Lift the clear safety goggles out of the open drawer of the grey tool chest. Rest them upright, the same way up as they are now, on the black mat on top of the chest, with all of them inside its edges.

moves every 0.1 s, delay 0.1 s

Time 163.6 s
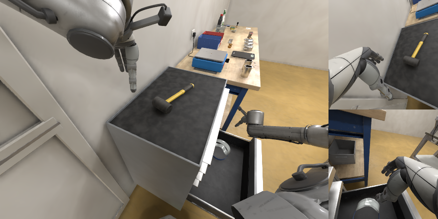C543 R634673400483594530587500549070t512508634i525594635m506594635r489595631e636578299 L476549338500600500531500405104t509510633i525388635m506387635r489387631e419462260

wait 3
R499497498 L498499498
L498499497
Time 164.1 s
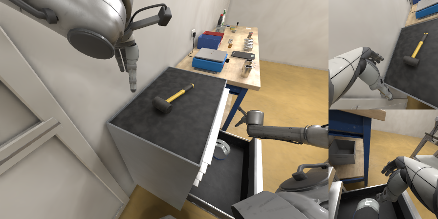C543 R634673400483594530587500549070t512508634i525594635m506594635r489595631e636578299 L476549338500600500531500405104t509510633i525388635m506387635r489387631e420462260

hold
hold
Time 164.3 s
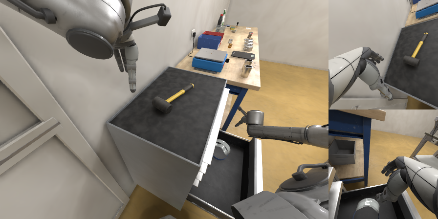C543 R634673399483594530587500549070t512508634i525594635m506594635r489595631e636577298 L475549338500600500531500405104t509510633i525388635m506387635r489387631e419462260

hold
R500499499
R500502499e499505502 L499503499e502505501
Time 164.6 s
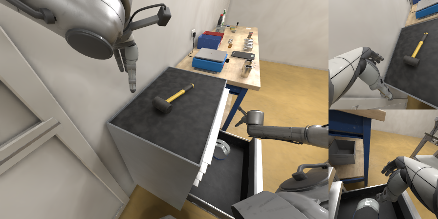C543 R634673399483594530587500549070t512508634i525594635m506594635r489595631e636577299 L475549338500600500531500405104t509510633i525388635m506387635r489387631e419462260

R499508499e499511502 L499509498e502511501
R499514499e499517501 L499515498e501517502
